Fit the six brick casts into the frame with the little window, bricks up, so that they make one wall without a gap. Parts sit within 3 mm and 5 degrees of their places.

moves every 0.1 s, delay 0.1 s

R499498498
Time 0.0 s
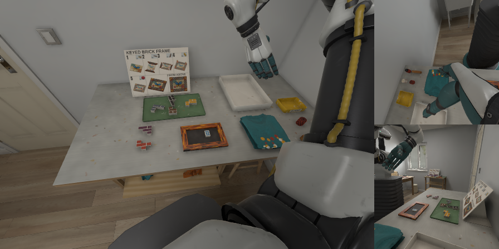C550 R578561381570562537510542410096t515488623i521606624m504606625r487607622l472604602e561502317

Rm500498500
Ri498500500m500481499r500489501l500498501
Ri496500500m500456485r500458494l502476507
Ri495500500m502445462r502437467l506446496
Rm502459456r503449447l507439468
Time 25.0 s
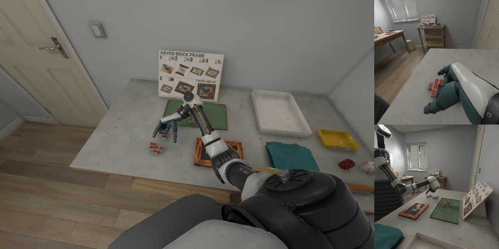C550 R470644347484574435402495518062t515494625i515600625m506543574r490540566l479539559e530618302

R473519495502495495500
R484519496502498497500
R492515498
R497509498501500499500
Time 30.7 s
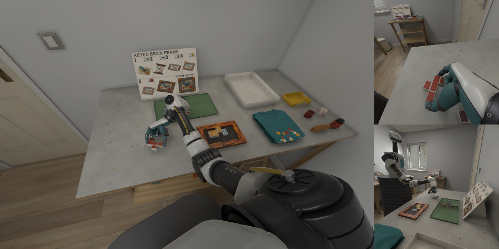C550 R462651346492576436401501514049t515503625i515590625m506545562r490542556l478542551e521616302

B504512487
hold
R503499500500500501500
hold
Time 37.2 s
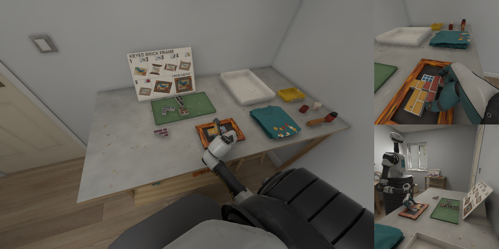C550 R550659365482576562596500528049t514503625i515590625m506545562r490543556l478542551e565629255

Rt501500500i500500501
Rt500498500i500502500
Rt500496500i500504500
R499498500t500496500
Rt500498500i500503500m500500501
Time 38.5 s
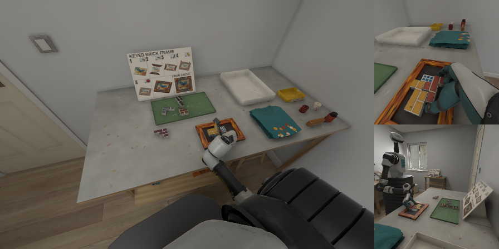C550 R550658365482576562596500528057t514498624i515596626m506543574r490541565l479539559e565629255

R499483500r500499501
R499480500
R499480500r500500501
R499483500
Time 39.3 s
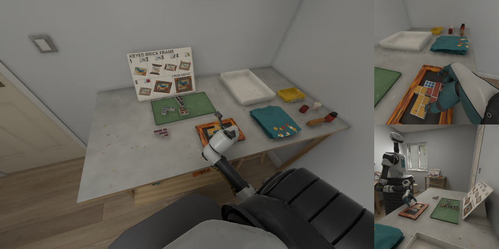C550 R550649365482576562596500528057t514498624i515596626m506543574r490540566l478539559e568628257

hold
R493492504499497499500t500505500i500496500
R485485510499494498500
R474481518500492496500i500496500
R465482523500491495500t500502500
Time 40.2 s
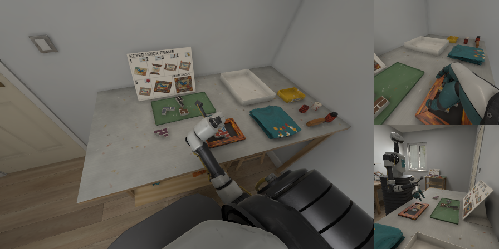C550 R528638380483578560588486544042t515508625i515586626m506544573r490540565l479539559e541632270

R456485529505492490500
R456487528505490491500
R456490527504488493500t500497500
R455494527502485496500
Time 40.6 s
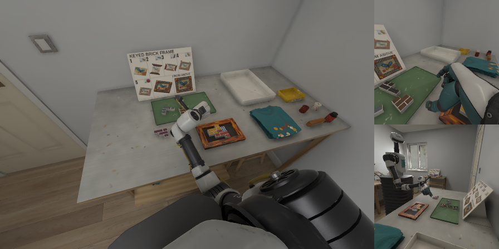C550 R510633392485576563579471554048t515504624i515590625m506543574r490540566l479539560e525629277

R455499526498481499500
R456503525495478501500
R458507523491475502500
R462511521489474503500
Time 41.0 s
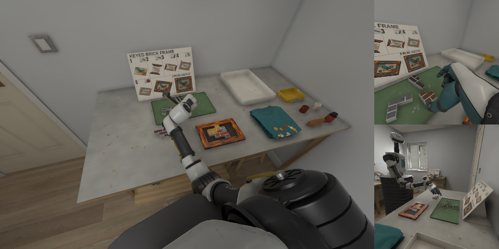C550 R492635403468580551560475576049t515503624i515590625m506543574r490540566l479539560e518625286

R464513520487473504500
R464515519487474503500
R465516517488476502500
R468517515489478501500
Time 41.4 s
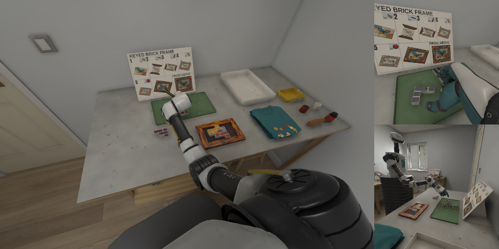C550 R476642410453585522529492595049t515503624i515590625m506543574r490540566l479539560e516617300

R473518513492482500500
R480518510495486500500
R488518505498491500500
R495514502499494500500
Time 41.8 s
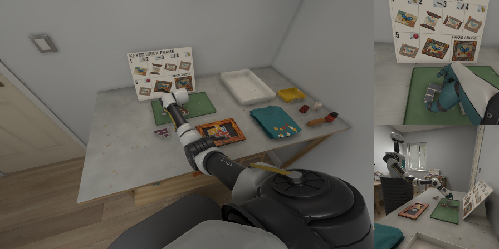C550 R467650414450586505509500600049t515503624i515590625m506543574r490540566l479539560e512607309

R499508499
R500501499500499500500
hold
hold
hold
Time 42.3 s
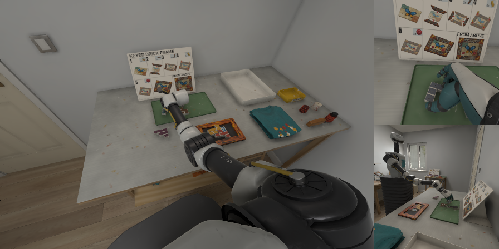C550 R467652414450587503506500600049t515503624i515590625m506543574r490540566l479539560e512606311

R500503498
R500508498
R500511498
R500511498
R500510498
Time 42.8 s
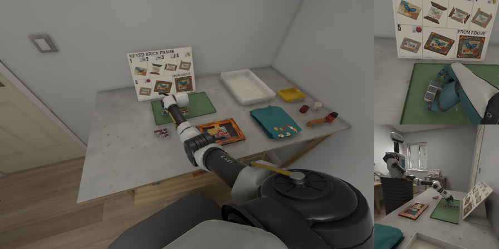C550 R467656414450587503506500600049t515503624i515590625m506543574r490540566l479539560e512605311

R500509498
hold
hold
hold
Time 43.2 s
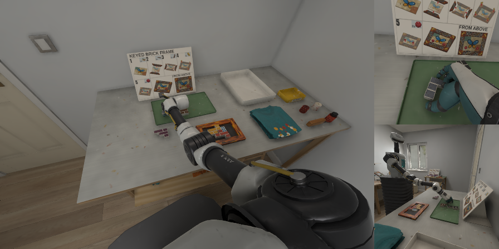C550 R467660414450587503506500600049t515503624i515590625m506543574r490540566l479539560e512605311

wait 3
Rt500505500i500494500
hold
Rt500505500i500494500
Rt500505500i500494500
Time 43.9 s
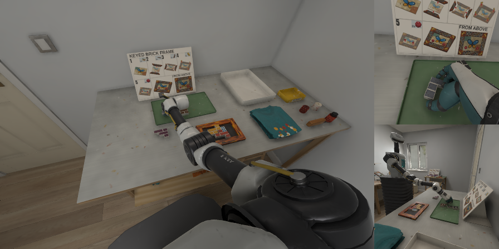C550 R467660414450587503506500600041t515508624i515585625m506543574r490540566l479539560e512605311

Rt500505500i500495500
Ri500495500
Rt500504500i500495500
Rt501514499i501485499m500500498r500500498l500500498
Rt502525497i502476496m500500497r500500497l501500497
Rt502527496i502474495m500500497
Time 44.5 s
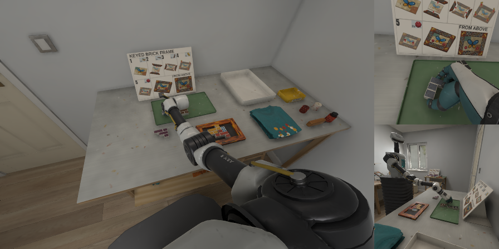C550 R467660414450587503506500600036t515511624i515579625m506544572r490540564l479539558e512605311

Rt502529495i503473494m500500497r500500497l501501497
Ri503473494m500500497r500500497
Rm500500497l500500498
Rm500500497r500500497l500500498
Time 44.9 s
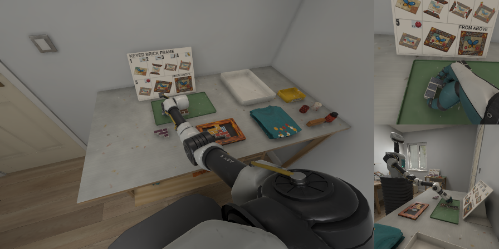C550 R467660414450587503506500600035t515512624i516580625m506544568r490540560l479540555e512605311

hold
R500497499m500500497r500501497l500501498
R500488498
R503477497501499500500m500500497r500501498l500501498
R512470491502498499500
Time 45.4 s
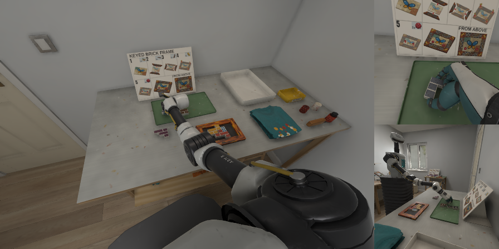C550 R467656413450587503506500600035t515512625i516580625m506544564r490541558l479541552e513606310

R523469484504498499500
R533472478508499499500m500501499r499501499l500501499
R540474475513501500500
R543477473515501500500
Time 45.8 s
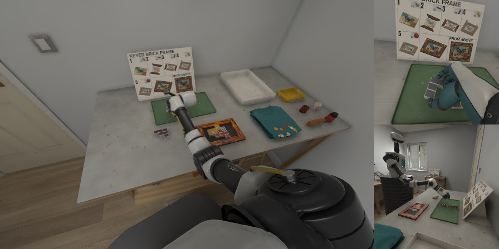C550 R480645406451586512505489599035t515512625i516580625m506544563r490542556l478542551e524619299

R543481472514500500500r500502499
R543488472509498500500
R543495471503495501500
R543501471497492500500
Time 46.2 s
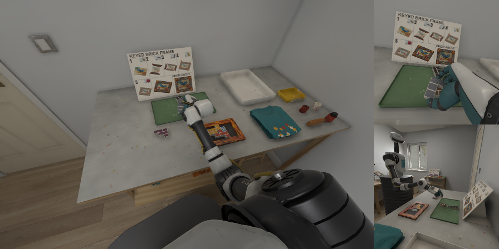C550 R497640396451584522503476597035t515512625i516580625m506545563r490543556l478542551e546626287

R541506470492489499500
R540510469489488498500
R538512470488488497500
R536512472489489497500
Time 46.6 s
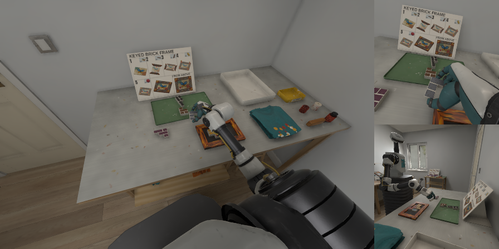C550 R514645383451587504487489599035t515512625i516580625m506545563r490543556l478542551e573619284

R532511475491490498500
R527510479493492498500
R523509483495494499500
R516508487497496499500
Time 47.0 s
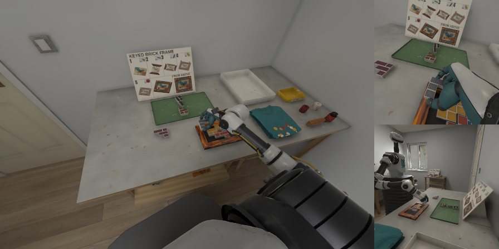C550 R525649374453588489476499597035t515512625i516580625m506545563r490543556l478542551e591606283

R512507491499497499500
R506504495
hold
hold
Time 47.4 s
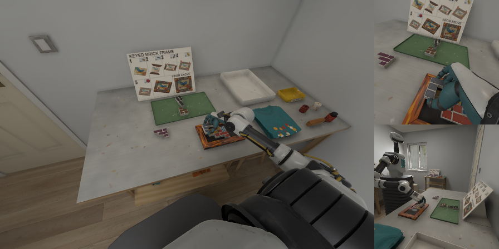C550 R529652372454588487473500596035t515512625i516580625m506545563r490543556l478542551e595603282

R499499500
hold
R499499500499500500500
R499499500499500501500
Rt503528495
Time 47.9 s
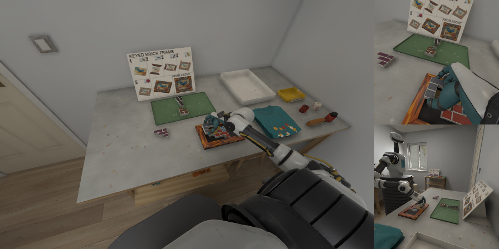C550 R529652372454588486473501596035t515512625i516580625m506545563r490543556l478542551e594603283

R499501499
R499502499
R499503499
R499502500
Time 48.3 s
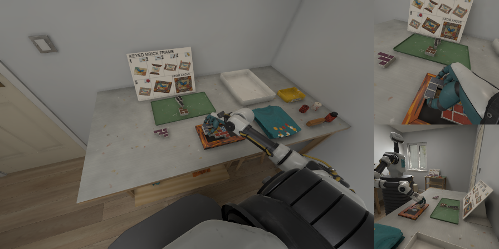C550 R529653372453587486473501596035t515512625i516580625m506545563r490543556l478542551e594604282

R499502499
R500501499
R501501499
R501500499
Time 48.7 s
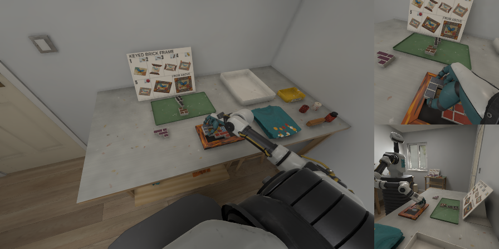C550 R529654372453587486473501596035t515512625i516580625m506545563r490543556l478542551e593604282

R501500499
R501499499
R501499499
R501500499
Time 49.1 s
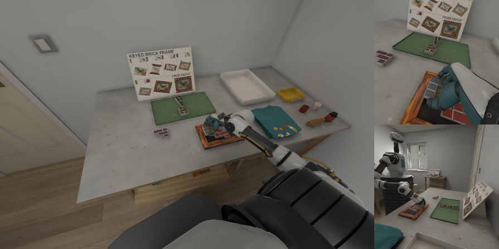C550 R530655372454587486473501596035t515512625i516580625m506545563r490543556l478542551e594604282

R500502500
R499503500
R498503500
hold
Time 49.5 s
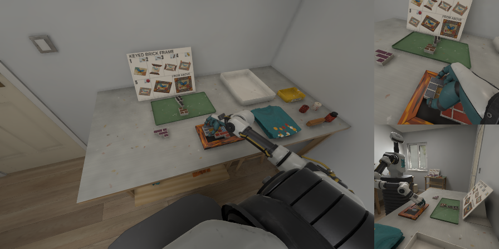C550 R530656372453587486473501596035t515512625i516580625m506545563r490543556l478542551e593605282

R499500500
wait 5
R499500499
hold
hold
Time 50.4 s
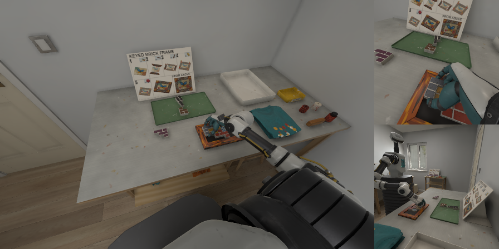C550 R530657372453587487473500596035t515512625i516579625m506545563r490543556l478542551e592606282

R499499499
R499498499
hold
hold
hold
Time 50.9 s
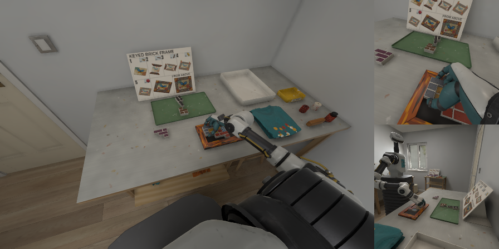C550 R530657372453587486473501596035t515512625i516579625m506545563r490543556l478542551e593605282

R499498500
R499497500
hold
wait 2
Rt501515498i501486498
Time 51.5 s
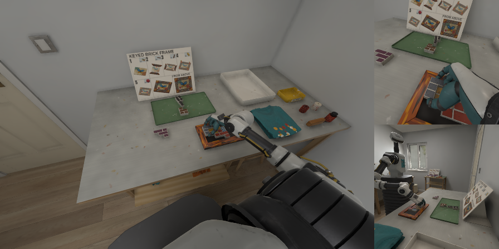C550 R530656372453587486473501596035t515512625i516579625m506545563r490543556l478542551e593605282

Rt500499500i500499500
Rt500498500i500502500
Rt500496500i500504500
Rt500496500i500506500m500499503r500499502l500499501
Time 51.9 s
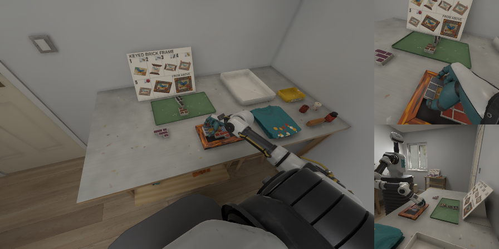C550 R530656372453587486473501596040t515509625i516582625m506545563r490543556l478542551e593605282

Rt500497500m500499506r500496504l501497503
Rt500499500r500499505l500499504
Rt500501500m500500506r500499503l500499503
Rm500500506r500500506l501499506
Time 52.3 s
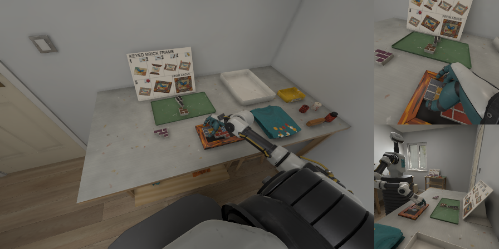C550 R530656372453587486473501596044t515506625i516587626m506544569r490541560l478540554e593605282

hold
Rm500500503r500499504
Rr500500502
R499494499
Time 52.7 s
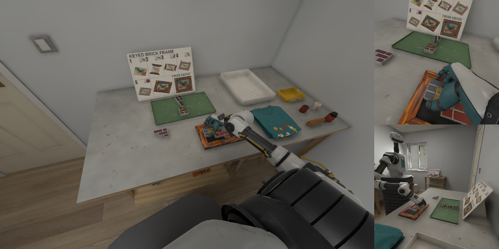C550 R530656372453587486473501596043t515507625i516587626m506543574r490540565l479539559e593605282

R499487499
R499481500
R498480500
R498485500
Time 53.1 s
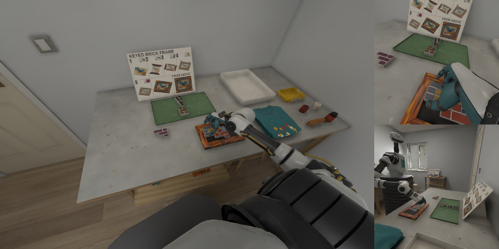C550 R530651372454587486473501596043t515507625i516587626m506543574r490540566l479539559e596600283

R499492499
hold
hold
hold
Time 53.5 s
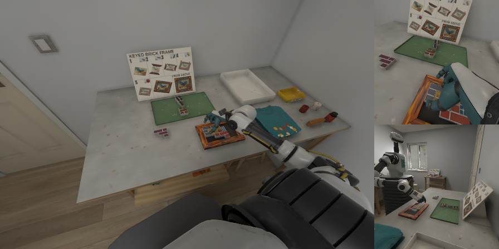C550 R529649372453587486473501596043t515507625i516587626m506543574r490540566l479539559e597599284

R495495504500506501500
R491491509501513502500
R485488515503519502500
R482487519506523502500
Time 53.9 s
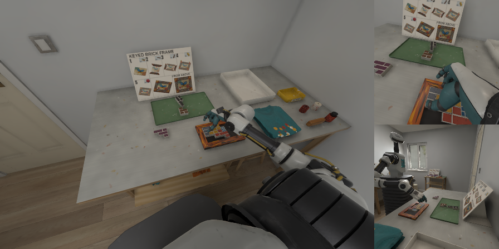C550 R526646376450587495488499599043t515507625i516587626m506543574r490540566l479539559e592605282

R480486521508526502500
R479486522509527502500
R478487522510528502500
R478489522510528501500
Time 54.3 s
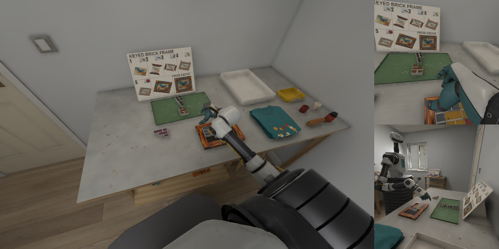C550 R519641386451584523525488596043t515507625i516587626m506543574r490540566l479539559e569623279

R477490522509528500500
R477492523507528500500
R475497524505529501500
R474502524502529503500
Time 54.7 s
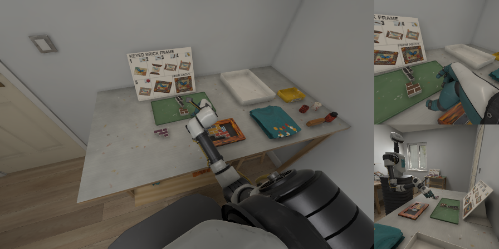C550 R511638396464580548560480577043t515507625i516587626m506543574r490540566l479539559e538629281

R474507524498527506500
R476511523496526509500
R479515521496524511500
R481518518497521511500
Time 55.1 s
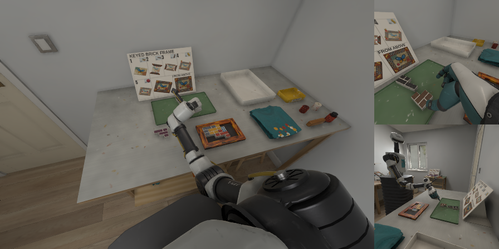C550 R502643406475579556585491551043t515507625i516587626m506543574r490540566l479539559e519622291

R484518514498518509500
R488516510500516506500
R492513506501513503500
R495510503501510501500
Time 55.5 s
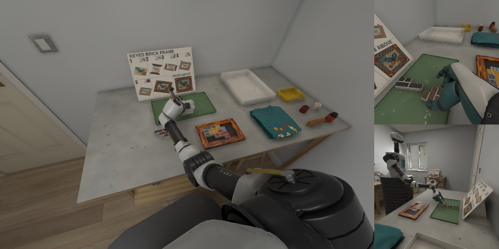C550 R497651411481577561595500530043t515507625i516587626m506543574r490540566l479539559e510615299

R498504500
hold
hold
hold
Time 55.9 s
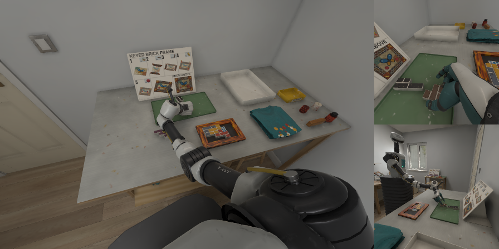C550 R496652412483577562596500526043t515507625i516587626m506543574r490540566l479539559e509613301

hold
R500498498
hold
hold
R500498499
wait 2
R500503498
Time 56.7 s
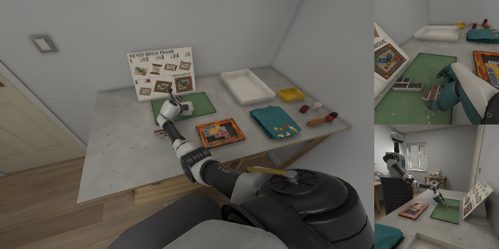C550 R497652412483577562596500526043t515507625i516587626m506543574r490540566l479539559e509613301

R499508498
R499511498
R499510499501500501500
R500510499
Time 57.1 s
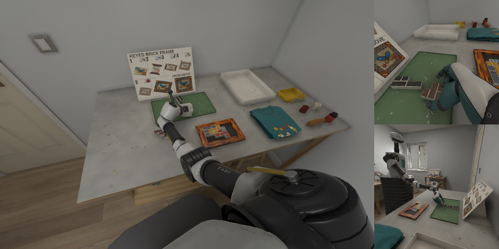C550 R496656411483577562596500526043t515507625i516587626m506543574r490540566l479539559e509613301

R500509499
R500504499
hold
hold
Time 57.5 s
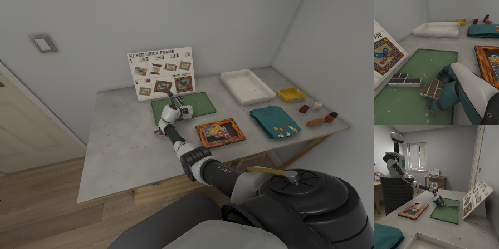C550 R497659411483576562596500526043t515507625i516587626m506543574r490540566l479539559e509613301

hold
Rt500504500i500495500
hold
hold
Rt500503500i500495500
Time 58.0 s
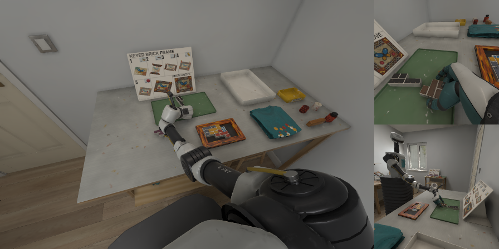C550 R497659411483577562596500526037t515510625i516582626m506543574r490540566l479539559e509613301

Rt500503500
Rt500503500i500495500
Rt500503500i500495500
Rt500504500i500495500
Rt500503500i500497500
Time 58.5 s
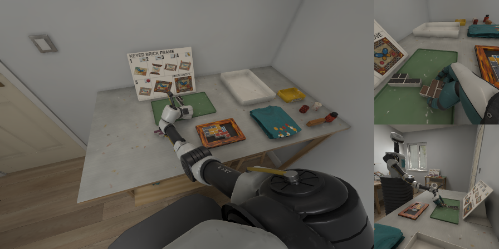C550 R497659411483576562596500526032t515513625i515577626m506543574r490540566l479539559e509613301

Rt501511499i501490499m500500498r500500498l500501498
Rt501519497i501483496m500500497r500500497l500500497
Rt501520496i501480495m500500497l501500497
Rt501522496i502479495m500500497r500500497l501501497
Rm500500497r500500497l501501498
Rm500500497l500500498
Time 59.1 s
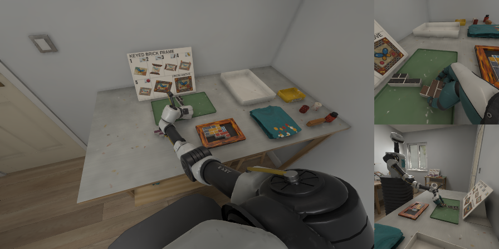C550 R497659411483576562596500526029t515515624i515575625m506543570r490540562l479540556e509613301

Rm500500497r500500497l500500498
hold
R500496499m500500497r500501497l500501498
R501486498
R504475496500500499500m500500497l500501498
